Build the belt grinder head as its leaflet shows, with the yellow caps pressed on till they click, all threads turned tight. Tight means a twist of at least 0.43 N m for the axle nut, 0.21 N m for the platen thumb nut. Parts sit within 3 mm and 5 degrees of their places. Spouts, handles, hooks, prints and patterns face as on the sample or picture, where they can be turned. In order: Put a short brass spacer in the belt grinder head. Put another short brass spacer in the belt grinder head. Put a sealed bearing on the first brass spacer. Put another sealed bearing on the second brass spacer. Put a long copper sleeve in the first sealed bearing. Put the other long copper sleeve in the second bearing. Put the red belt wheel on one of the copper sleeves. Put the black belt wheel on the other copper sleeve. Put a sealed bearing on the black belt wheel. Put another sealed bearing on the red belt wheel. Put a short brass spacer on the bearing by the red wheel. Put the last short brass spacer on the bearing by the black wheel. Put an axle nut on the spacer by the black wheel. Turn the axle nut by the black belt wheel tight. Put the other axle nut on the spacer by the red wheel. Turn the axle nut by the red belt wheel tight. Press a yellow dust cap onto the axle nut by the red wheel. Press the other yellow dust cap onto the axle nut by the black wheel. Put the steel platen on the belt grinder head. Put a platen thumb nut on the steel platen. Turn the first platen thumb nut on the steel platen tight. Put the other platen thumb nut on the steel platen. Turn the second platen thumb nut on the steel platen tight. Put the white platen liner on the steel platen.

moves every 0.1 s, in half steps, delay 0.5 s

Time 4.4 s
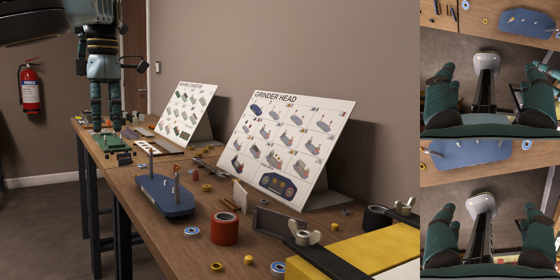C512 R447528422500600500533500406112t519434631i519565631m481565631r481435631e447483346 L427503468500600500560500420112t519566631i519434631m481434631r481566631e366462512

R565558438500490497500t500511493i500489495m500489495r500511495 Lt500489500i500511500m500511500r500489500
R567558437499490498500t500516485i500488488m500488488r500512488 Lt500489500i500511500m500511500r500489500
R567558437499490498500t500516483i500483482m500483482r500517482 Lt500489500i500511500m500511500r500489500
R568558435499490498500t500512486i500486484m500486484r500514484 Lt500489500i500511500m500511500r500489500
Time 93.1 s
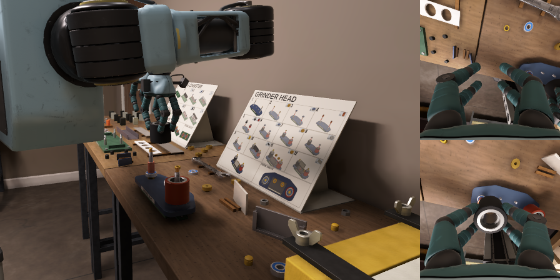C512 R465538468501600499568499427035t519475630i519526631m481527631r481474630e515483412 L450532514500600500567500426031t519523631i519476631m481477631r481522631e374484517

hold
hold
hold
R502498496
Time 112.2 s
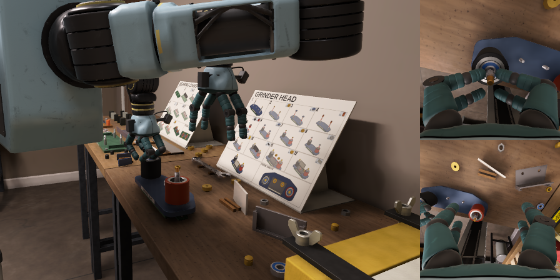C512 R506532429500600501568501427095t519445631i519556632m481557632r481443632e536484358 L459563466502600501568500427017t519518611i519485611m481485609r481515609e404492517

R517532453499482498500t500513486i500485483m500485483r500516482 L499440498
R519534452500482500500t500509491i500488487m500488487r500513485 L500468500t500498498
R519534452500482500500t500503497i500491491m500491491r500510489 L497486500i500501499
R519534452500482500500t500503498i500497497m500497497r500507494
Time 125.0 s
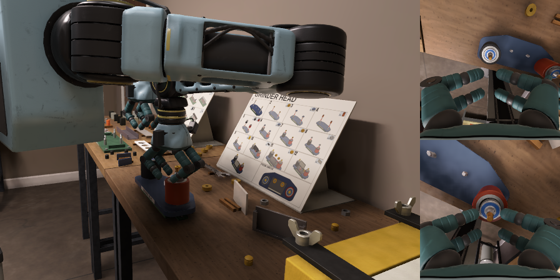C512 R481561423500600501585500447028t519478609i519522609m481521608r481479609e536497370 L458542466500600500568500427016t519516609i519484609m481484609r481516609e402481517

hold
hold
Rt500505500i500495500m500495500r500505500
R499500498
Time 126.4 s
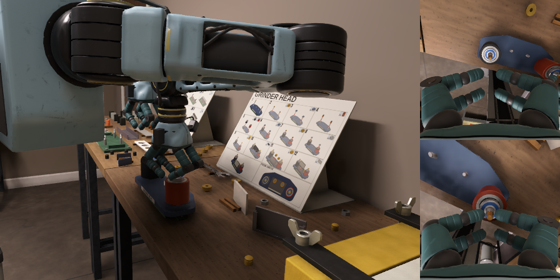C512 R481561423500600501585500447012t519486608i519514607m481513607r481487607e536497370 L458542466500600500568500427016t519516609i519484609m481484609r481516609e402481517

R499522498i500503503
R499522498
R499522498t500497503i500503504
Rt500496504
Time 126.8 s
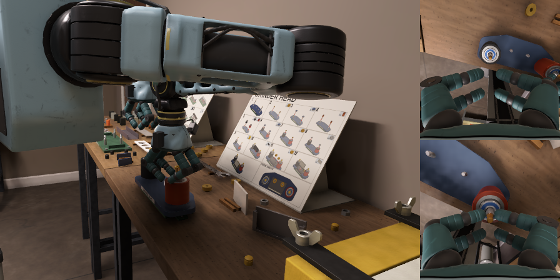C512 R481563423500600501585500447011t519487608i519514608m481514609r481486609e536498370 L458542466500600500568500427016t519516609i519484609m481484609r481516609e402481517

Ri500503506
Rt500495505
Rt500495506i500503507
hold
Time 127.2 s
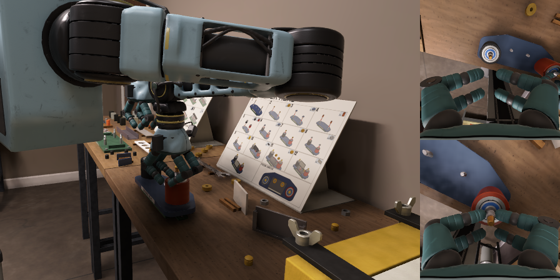C512 R481564423501600501585500447011t519487607i519514606m481515609r481486609e536499370 L458541466500600500568500427016t519516609i519484609m481484609r481516609e402481517

R499510498t500488507i500510508m500505500r500495500
R499496498t500487507i500511508
R499472498t500486507i500512508
R499446498t499487506i500512507
R507422496i500508503e505456488
R523404490t500504497i500498497
R554414483500502500500t500508496i500495495
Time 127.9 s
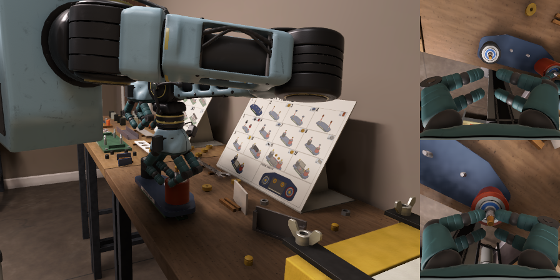C512 R481564423502600502585500447012t519486607i519514607m481517609r481484609e536498370 L458542466500600500568500427016t519516609i519484609m481484609r481516609e402481517

R588444474500504500500t500508496i500494495
R613474468498506501500
R626492462498506501500
R628504458499506498500
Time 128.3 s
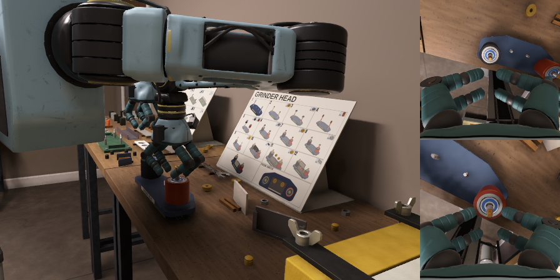C512 R482555423501600501585500447038t519472614i519526614m481520609r481481609e536493368 L459542466500600500568500427016t519516609i519484609m481484609r481516609e402481517

R625514452499506498500
R617528443500506497500
R611540435500508497500
R600552426
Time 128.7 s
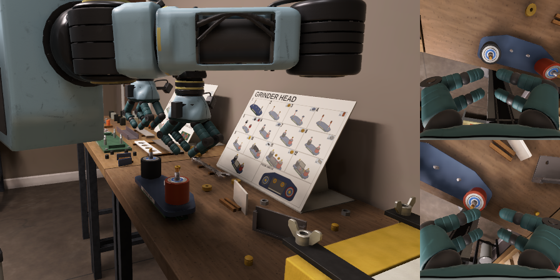C512 R496546419500600501583500445024t519480610i519520609m481520609r481481609e535490351 L458541466500600500568500427016t519516609i519484609m481484609r481516609e401481517

R591564421499506498500
R581572416499506498500
R574578414499506498500
R568578414499506498500
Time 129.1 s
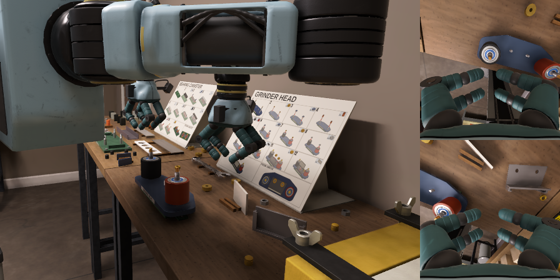C512 R516549411500600501582501442023t519480609i519520609m481520609r481481609e530493334 L458542466500600500568500427016t519516609i519484609m481484609r481516609e401481517

R566578414
R559570422500504497500
R548556437500504497500
R531538457
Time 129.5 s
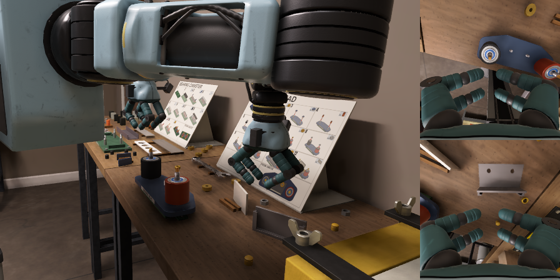C512 R531559399499600501579501439023t519480609i519520609m481520609r481481609e523494322 L459541466500600500568500427016t519516609i519484609m481484609r481516609e401481517

R516520476
hold
hold
hold
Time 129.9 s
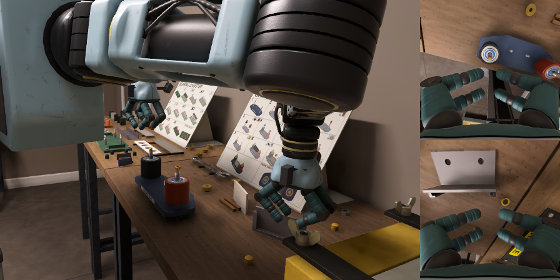C512 R542571386499600501578501437023t519480609i519520609m481520609r481481609e518495316 L459541466500600500568500427016t519516609i519484609m481484609r481516609e402481517

hold
hold
hold
R497498503
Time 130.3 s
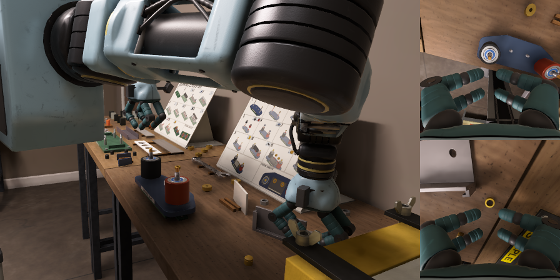C512 R546575382500600501577500436023t519480609i519520609m481520609r481481609e517495315 L459542466500600500568500427016t519516609i519484609m481484609r481516609e402481517

R495498504
hold
R496498501
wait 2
R497512497
R497526497
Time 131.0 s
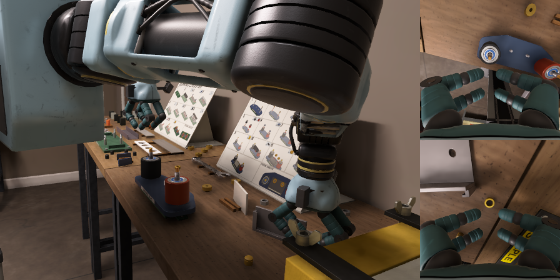C512 R546575382500600501577500436023t519480609i519520609m481520609r481481609e517495315 L459542466500600500568500427016t519516609i519484609m481484609r481516609e402481517

R497538497499502498500
R497540497
R496536498
R497526500500500500500
R497514500
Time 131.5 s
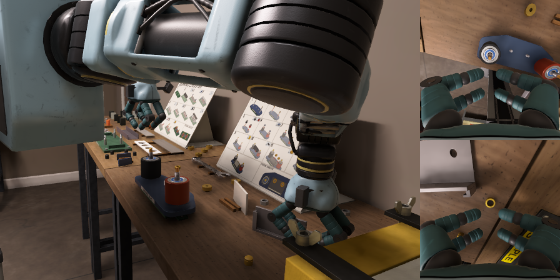C512 R545576382500600501577500436023t519480609i519520609m481520609r481481609e517495315 L459542466500600500568500427016t519516609i519484609m481484609r481516609e402481517

R497506500
hold
hold
hold
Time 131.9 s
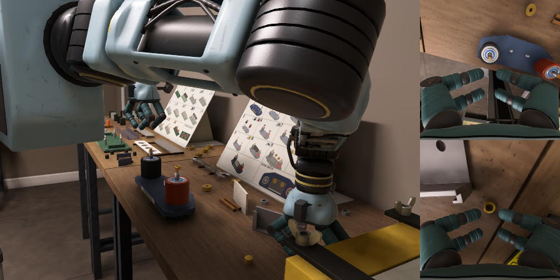C512 R545583382501600500577500436023t519480609i519520609m481520609r481481609e519496317 L459542466500600500568500427016t519516609i519484609m481484609r481516609e402481517

Rt500505500i500495500m500495500r500505500
hold
Rt500505500i500495500m500495500r500505500
Rt500505500i500495500m500495500r500505500
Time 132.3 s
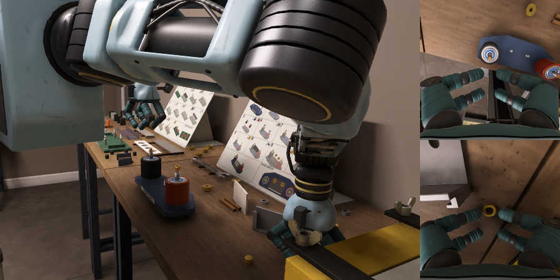C512 R545584381500600500577500436023t519480609i519520609m481520609r481481609e519496317 L459542466500600500568500427016t519516609i519484609m481484609r481516609e402481517

Rt500505500i500495500m500495500r500505500
Rt500503500i500497500m500495500r500505500
Rt500499499i500501500m500495500r500505500
Rm500495500r500505500
Rm500495500r500505500
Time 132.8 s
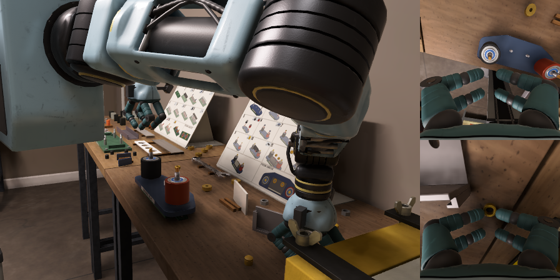C512 R545584382500600500577500436012t519486609i519515609m481514609r481486609e519496317 L459542466500600500568500427016t519516609i519484609m481484609r481516609e402481517

Rt500501500i500499500m500499500r500501500
Rt500502499i500496498m500499498r500501498
Rt500503499i500495498m500498497r500502497
hold
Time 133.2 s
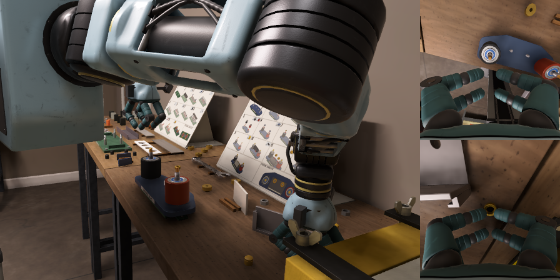C512 R545584382500600500577500436010t519487609i519514609m481509609r481492609e519496317 L459542466500600500568500427016t519516609i519484609m481484609r481516609e402481517

Rt500503499i500496498m500497498r500503498
R497496500t500503498
R497488500
R497480500
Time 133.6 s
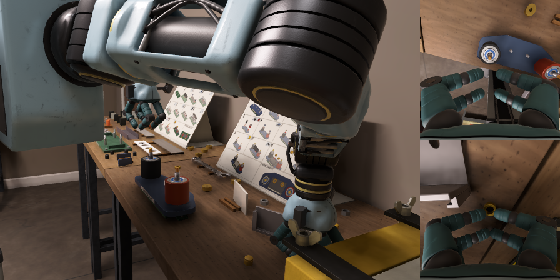C512 R545584382500600500577500436009t519487609i519513609m481507608r481493608e519496317 L459542466500600500568500427016t519516609i519484609m481484609r481516609e402481517

R497470500
R498452501t500502499m500499499r500502499
R497424503i500497498r500501499
R483404517
R465398539500502500500i500496498
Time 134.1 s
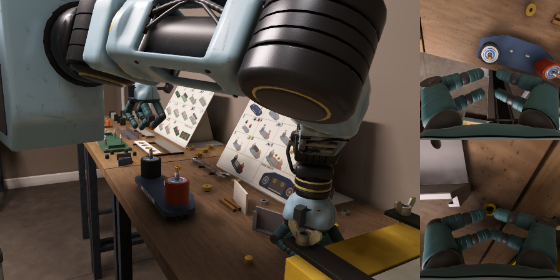C512 R545583382500600500577500436009t519488608i519513609m481506608r481494608e519496317 L459542466500600500568500427016t519516609i519484609m481484609r481516609e402481517

R444406564500504500500t500503499m500498499r500502499
R430418584t500503498i500495497m500497498r500503498
R421428595498506501500t500504498m500496498r500504498
R414434599498506501500i500493495m500496497r500504497e557494575 Le500502500
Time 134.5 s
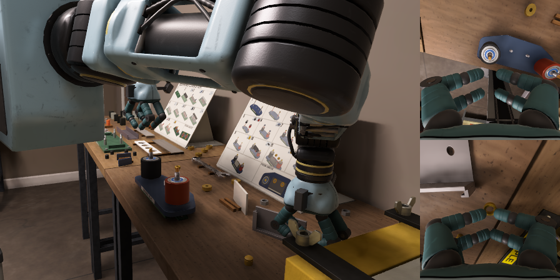C512 R545572382501600500577500436009t519488609i519513609m481507608r481494608e517494314 L459542466500600500568500427016t519516609i519484609m481484609r481516609e402481517

R408440596500506500500t500504497r500504497e558488585
R400448589500506500500e552484593
R389456580500506500500e548484598
R380466572500506500500e545488601
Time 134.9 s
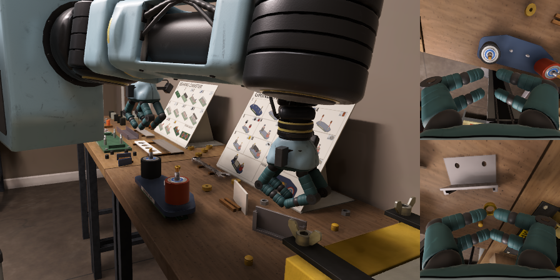C512 R535558394501600500575500434009t519488609i519513609m481506608r481494608e521494319 L459542466500600500568500427016t519516609i519484609m481484609r481516609e402481517

R374476562501508502500e537486606
R367486552501508502500
R364496544
R361504538501506502500
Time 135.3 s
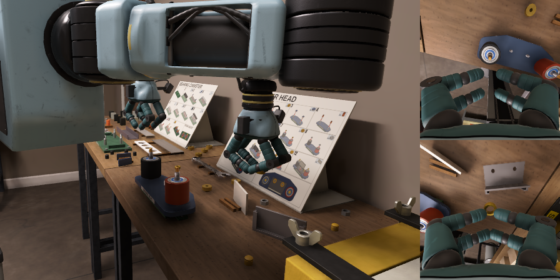C512 R520549409501600500573499431009t519488609i519513609m481506607r481494607e530492334 L459542466500600500568500427016t519516609i519484609m481484609r481516609e402481517

R376514534501506502500
R402522524
R434522515
hold
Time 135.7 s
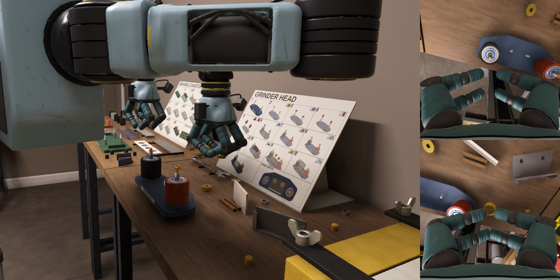C512 R499546418502600500570499429009t519488609i519513609m481506607r481494607e535490352 L459542466500600500568500427016t519516609i519484609m481484609r481516609e402481517

hold
R494502500t500503499i500495497m500498499r500502499
Rt500502499i500497498m500499500r500501500
hold
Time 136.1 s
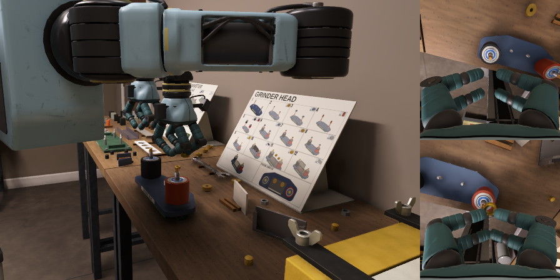C512 R482549423502600500568499427009t519488609i519513609m481506607r481494607e536491370 L458542466500600500568500427016t519516609i519484609m481484609r481516609e402481517

R499500498
Rm500499499r500501499
R497506497
R496516495501500502500e502504496
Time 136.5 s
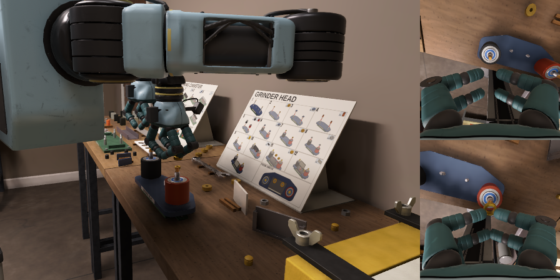C512 R480550424501600500568499427009t519488609i519513609m481506608r481494608e536492372 L458542466500600500568500427016t519516609i519484609m481484609r481516609e402481517

R496526495e502504496
R499528496e499508496
R499528496
R500528497
R499528498
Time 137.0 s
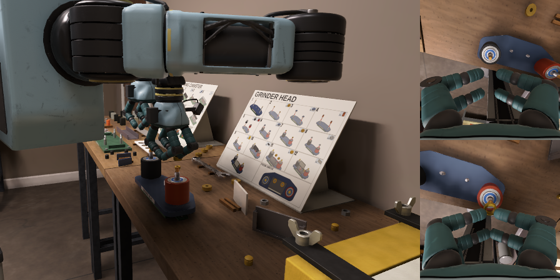C512 R480551423501600500568500427009t519488609i519513609m481507608r481494608e536492372 L458542466500600500568500427016t519516609i519484609m481484609r481516609e402481517

R499526498
R497526500
R499524498
R499520498
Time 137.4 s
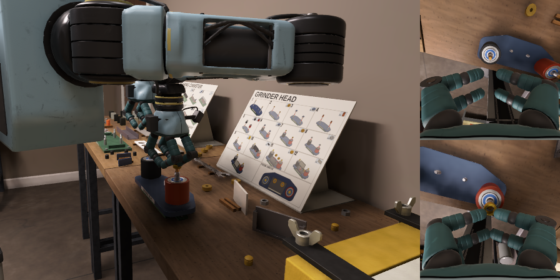C512 R480556423500600500568500427009t519488609i519513609m481507608r481494608e536494371 L458542466500600500568500427016t519516609i519484609m481484609r481516609e402481517

R499512498
hold
hold
hold
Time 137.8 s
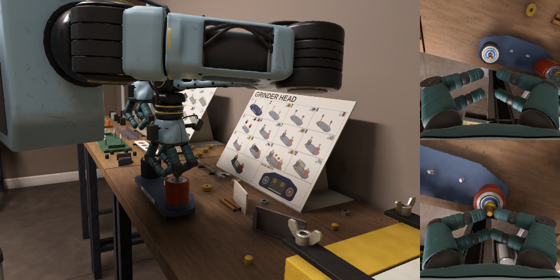C512 R480560423500600500568500427009t519488609i519513609m481507608r481494608e535496371 L458542466500600500568500427016t519516609i519484609m481484609r481516609e402481517

Rt500501499i500498499 L503508513t500503500i500497500m500497500r500504500
Rt500501500i500500501m500499500r500499500 L509518532
R499498498t500498500i500502500m500502500r500498500 L517534559t500503500m500497500
R499494498t500495500i500505500m500505500r500496500 L523546581
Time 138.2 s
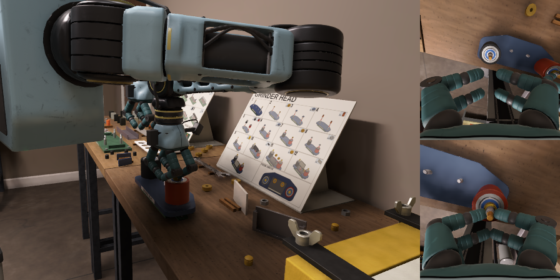C512 R480562423500600501568500427009t519488609i519513609m481507608r481494608e535497372 L458542466500600500568500427016t519516609i519484609m481484609r481516609e402481517

R499482498t500491500i500509500m500512500r500489500 L526556597
R499462498t500494500i500505500 L528560605
R499430498m500508501r500491501 L529562607
R499404498 L531562608
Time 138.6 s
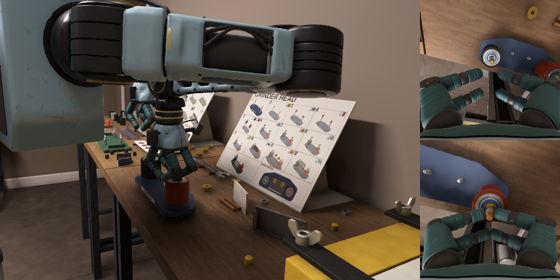C512 R480562423500600501568500427010t519488609i519513609m481507608r481492608e535497372 L460544470500600500568500427021t519519609i519481609m481481609r481519609e400483517

R499404498 L531564608
R499420498498500501500r500499500 L529566607
R497450497m500501500 L528570603
L526572594
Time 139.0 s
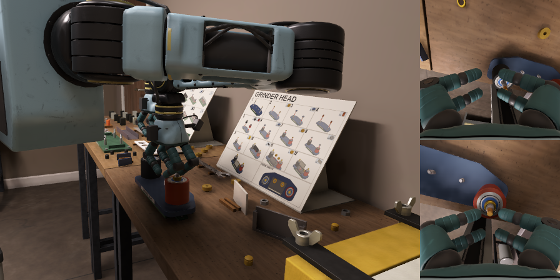C512 R480556423500600501568500427023t519480609i519520609m481518608r481483609e536495371 L465554487500600499568500427022t519519609i519481609m481481609r481520609e396488518

L520566572
L514556546
L507536523
hold
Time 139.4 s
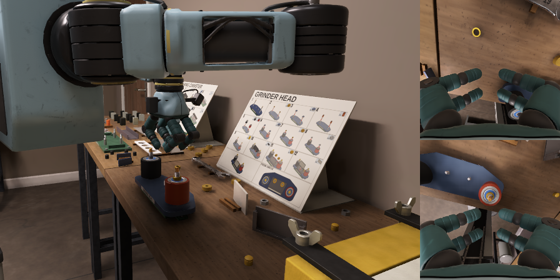C512 R480543423500600501568501427023t519480609i519520609m481519609r481481609e536488370 L470564505499600499568500427023t519519609i519481609m481481609r481520609e396493518

hold
hold
L499500498
hold
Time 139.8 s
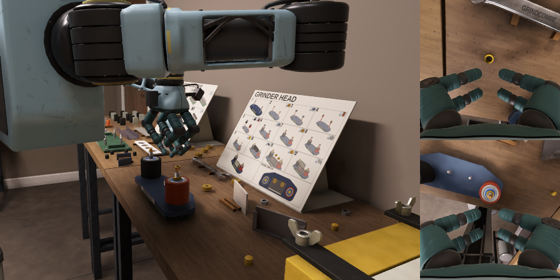C512 R480542423500600500568500427023t519480609i519520609m481520609r481481609e536488371 L473574514500600500568500427023t519519609i519481609m481481609r481520609e399497518

hold
hold
R500500497
hold
hold
R500500497
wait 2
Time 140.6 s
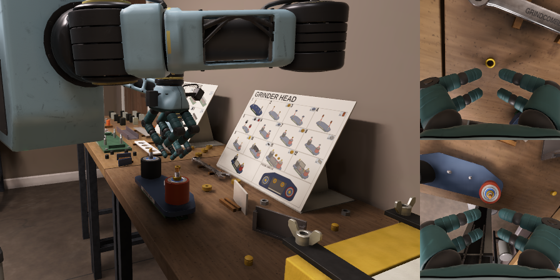C512 R480542423500600500568500427023t519480609i519520609m481520609r481481609e536488371 L473575515500600500568500427023t519519609i519481609m481481609r481520609e399497518

L497512497
L497526497
L499538496
L499540496e513512497
L497536497
L499526498
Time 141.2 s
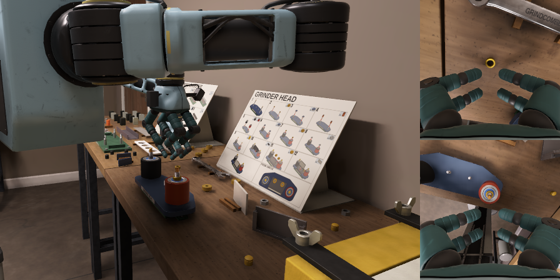C512 R480542423500600500568500427023t519480609i519520609m481520609r481481609e536488370 L473575515500600500568500427023t519519609i519481609m481481609r481520609e399498518

L499516498
hold
hold
L499498498
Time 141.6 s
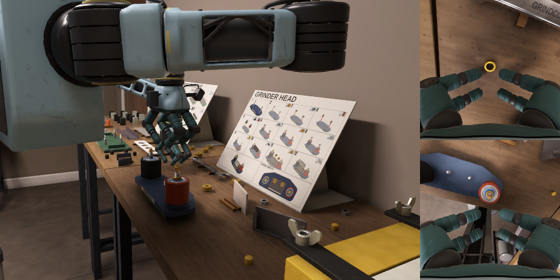C512 R480542423500600500568500427023t519480609i519520609m481520609r481481609e536488370 L473581514500600500568500427023t519519609i519481609m481481609r481520609e401500518

hold
hold
hold
Lt500495500i500505500m500505500r500495500
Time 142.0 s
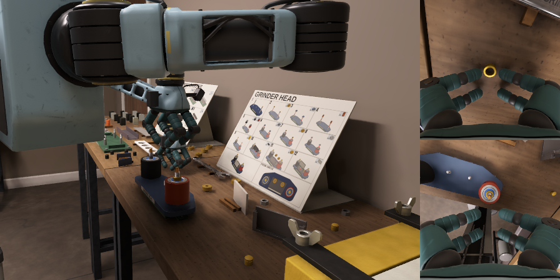C512 R480542423500600500568500427023t519480609i519520609m481520609r481481609e536488370 L473584514500600500568500427023t519519609i519481609m481481609r481520609e401500517

hold
Lt500495500i500505500m500505500r500495500
Lt500495500i500505500m500505500r500495500
Lt500495500i500505500m500505500r500495500
Lt500499500i500501500m500505500r500495500
Lt500501500m500505500r500495500
Lm500505500r500495500
